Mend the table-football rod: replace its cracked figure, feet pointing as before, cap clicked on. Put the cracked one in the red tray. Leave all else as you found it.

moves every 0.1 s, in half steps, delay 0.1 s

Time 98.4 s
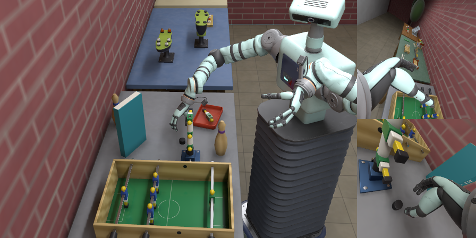C537 R496774596504600496416501446045t512510604i520568605m506568605e544729679 L561662473404527502494471596081t513510603i518411604m503411605e666672472

R503538503501494503500
R504518502
hold
hold
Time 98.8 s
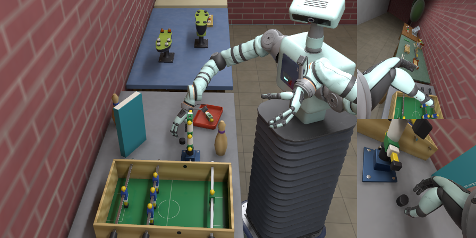C537 R496782596502600497418500442045t512510604i520568605m506568605e546733678 L561662473404527502494471596081t513510603i518411604m503411605e666672472

hold
hold
hold
R500496500
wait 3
R505508498
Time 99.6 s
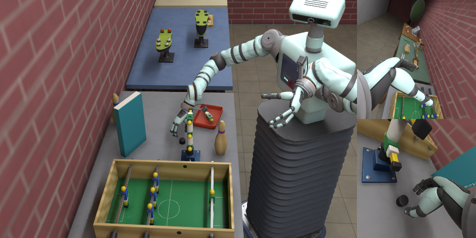C537 R496782596502600497418500442045t512510604i520568605m506568605e546733678 L561662473404527502494471596081t513510603i518411604m503411605e666672472

R507518494
R507524494
R507528494t501504500i500497500m499497500
R505526498t501509500i500491500m499491500
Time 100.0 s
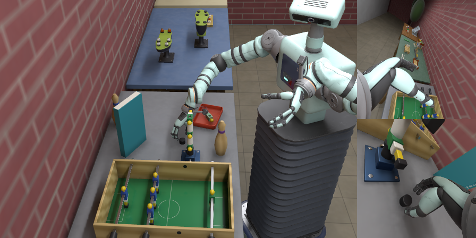C537 R497786595503600497418500442045t512510604i520568605m506568605e546735677 L561662473404527502494471596081t513510603i518411604m503411605e666672472

R504520500t501513500i500488500m500488500
R503510499t500512500i500488500m500488500
Rt500501500i499499500m500499500
Rt500505499i499499500m500498499
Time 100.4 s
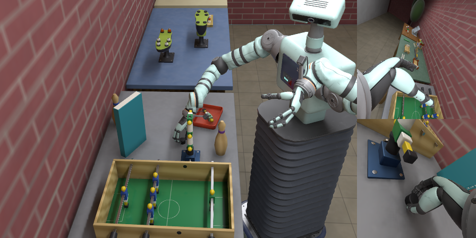C537 R497791594502600497418500442025t513520605i521557606m505557606e548737675 L561662473404527502494471596081t513510603i518411604m503411605e666672472

Rt501510497i499497498m500497497
Rt501512497i499495499m500495498
Rt501513497i499493498m500493498
hold
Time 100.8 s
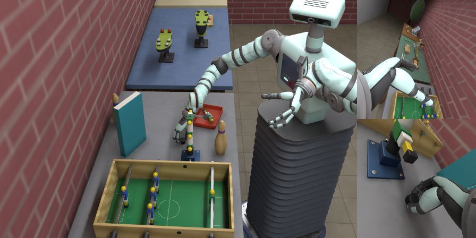C537 R497791594502600497418500442024t513521604i520558605m505558605e548738675 L561662473404527502494471596081t513510603i518411604m503411605e666672472

hold
hold
R501484503
R501466503
R500444500500502500500
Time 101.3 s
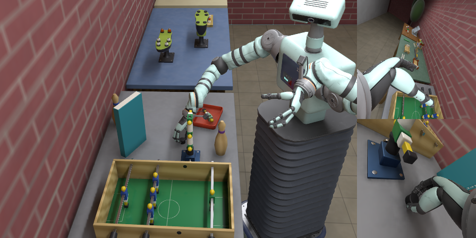C537 R497790594502600497418500442024t513521604i520557605m505558605e547737675 L561662473404527502494471596081t513510603i518411604m503411605e666672472

R498424495500506500500
R493408490500514500500
R490404484500520500500
R487400481500524500500
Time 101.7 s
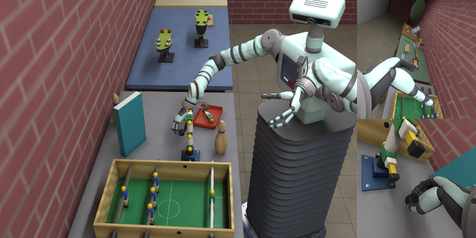C537 R496774593502600497415500447024t513521604i520557605m505558605e544731676 L561662473404527502494472596081t513510603i518411604m503411605e666672472

R488400479500526500500
R489400477500526500500
R492402474500526500500
R499402469502528501500
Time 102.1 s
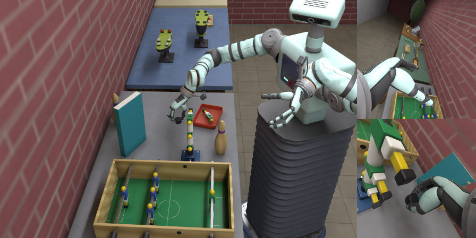C537 R493753588501600496407500464024t513521604i520557605m505558605e537722668 L561662473404527502494471596081t513510603i518411604m503411605e666672472

R508406464502528501500
R521414455500528500500e480434434
R531422446500530500500
R543436440500528500500
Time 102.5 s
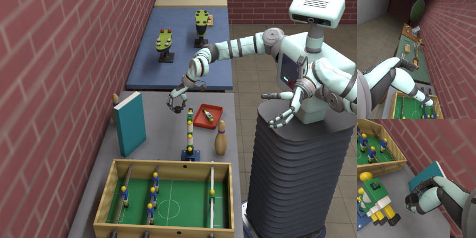C537 R494733579501600497401500485024t513521604i520557605m505558605e532708655 L561662473404527502494471596081t513510603i518411604m503411605e666672472

R550450439500524500500
R544468452500520500500
R534486465500516500500
R519504482
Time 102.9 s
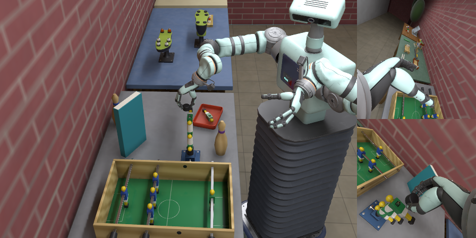C537 R504722566500600497400500504024t513521604i520557605m505558605e531696640 L561662473404527502494471596081t513510603i518411604m503411605e666672472

R508518497
R503514503498502499500
R501502503
Rt499512497i500494499
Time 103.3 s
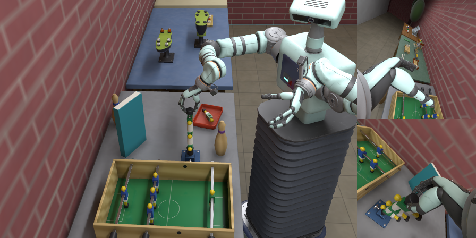C537 R506725563500600497400501509024t513521604i520557605m505558605e532696636 L561662473404527502494472596081t513510603i518411604m503411605e665672472

hold
hold
hold
hold
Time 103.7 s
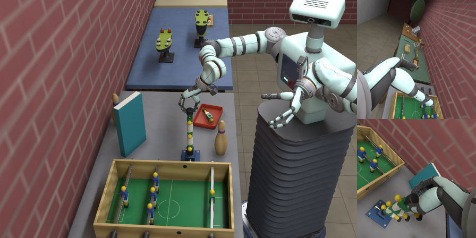C537 R506725563500600496400501508024t512521604i521557605m506558605e532696636 L561662473404527502494471596081t513510603i518411604m503411605e666672472

hold
R502498505t502512497
hold
hold
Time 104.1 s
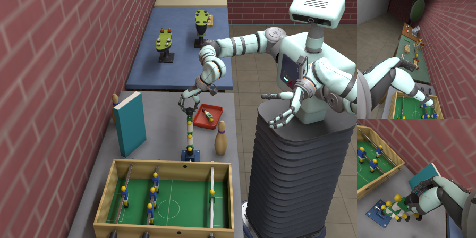C537 R506725563500600496400501508023t512521604i521557605m506558605e532696636 L561662473404527502494471596081t513510603i518411604m503411605e665672472

hold
R501504503
R501510503501500503500
R501512503
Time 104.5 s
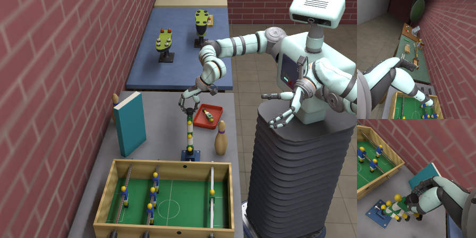C537 R506725563500600496400501508024t512521604i521557605m506558605e532696637 L561662473404527502494471596081t513510603i518411604m503411605e666672472

R501512503
R503510503
R503508503
hold
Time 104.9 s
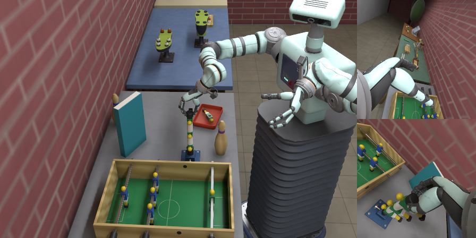C537 R506729563499600497400500508024t512521604i521557605m506558605e532698637 L561662473404527502494471596081t513510603i518411604m503411605e665672472

hold
R501500503t502516496i498492498m499491497
R501504503t504527490i498487496m499486494
R503508503t505533485i497483494m499483492
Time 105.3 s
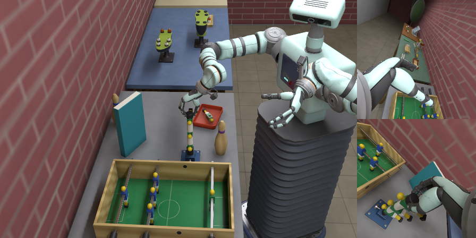C537 R506729563499600497400499508023t513522604i520557605m505557605e532699637 L561662473404527502494471596081t513510603i518411604m503411605e666672472

R501514503
R500518504t504533485i497482494m500482493
R500520504
R501522503
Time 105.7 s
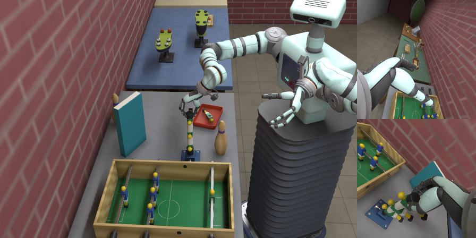C537 R506730563498600497400499508020t515524604i520556605m505557604e532699637 L562662473404527502494471596081t513510603i518411604m503411605e665671472

hold
hold
hold
Rt503535483i498481493m498481492
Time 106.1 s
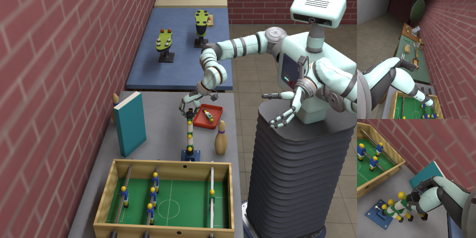C537 R506731563498600497400498509020t515524604i520556605m506557604e532700637 L562662473404527502494471596081t513510603i518411604m503411605e665671472

Rt503537480i497480492m498480491
R500522504e503522499
R500526504
R499526506
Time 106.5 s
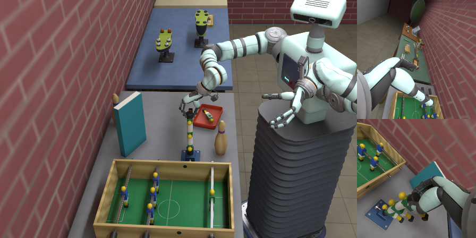C537 R506731563498600497400498508018t516525603i518556604m501555603e532701636 L562662473404527502494471596081t513510603i518411604m503411605e665671472

hold
hold
hold
R501512507t501534483i499481494m504484494
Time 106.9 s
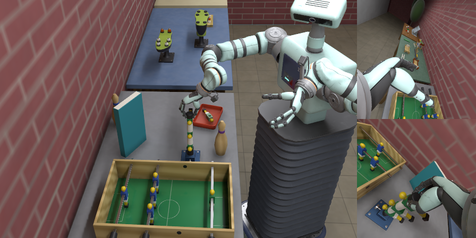C537 R506732563498600497400498508018t517525603i518556604m501555603e532702636 L562662473404527502494471596081t513510603i518411604m503411605e665671472

R501504507t500529487i500484495m504486495
R502496505t499526489i500486496m503487496
R503490503t498524491i499487496m501488496
R503490503t497522492i498488497m501489496
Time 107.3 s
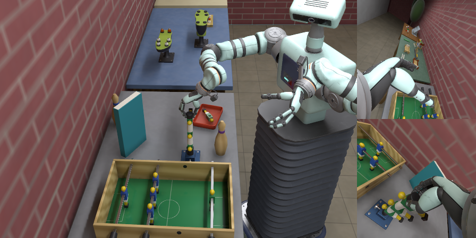C537 R506731563499600497400499508019t518524604i520556605m504555604e532701637 L561662473404527502494471596081t513510603i518411604m503411605e665671472

R503492503t497521492i498489497m501490496
Rt497521492i499490497
Rt497520493m500491497
Rt498515496i499493498m500493498
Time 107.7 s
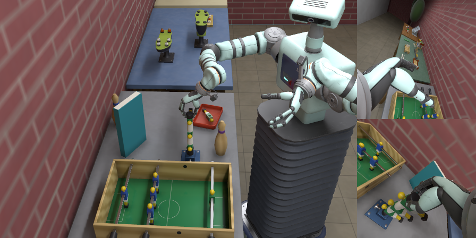C537 R506731563499600497400499509020t518523604i520556605m504555604e532700636 L561662473404527502494471596081t513510603i518411604m503411605e666672472

R503496503t499505499i499498499m500497499
R503498503t500499500i499500500m500501500
Ri500501500
Rt500499499i500502500m500502500
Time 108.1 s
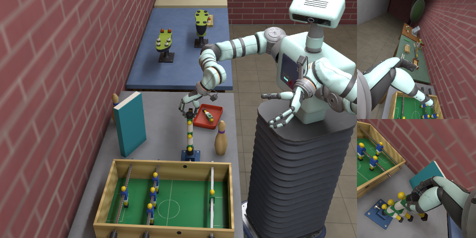C537 R506731563499600497400499509023t518521604i520557605m504556605e532700636 L561662473404527502494471596081t513510603i518411604m503411605e666672472

Rt500498500i500502500m500502500
Rt499494500i500506500m500506500
Rt497489500i500511500m501513500
Rt496491500i500508500m501510500
Rt496494500i500505500m501505500
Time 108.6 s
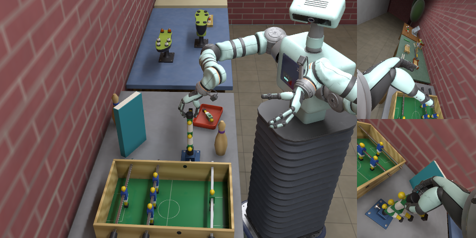C537 R506731563499600497400499508034t518516604i520563605m504563605e532700636 L561662473404527502494471596081t513510603i518411604m503411605e666672472

Rt497498500
hold
R503496503t499498500i500502500m500502500
R501484507t499493500i500508500m500507500
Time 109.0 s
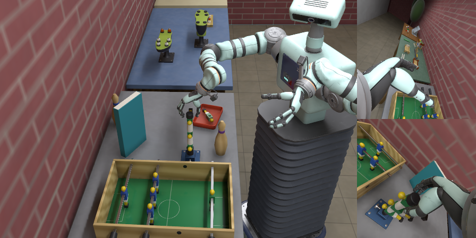C537 R506731563499600497400500508045t513510604i520568605m505568605e532700637 L561662473404527502494471596081t513510603i518411604m503411605e666671472

R501472512t499487500i500513500m500513500
R504456520
R504444528m500507500
R505442542
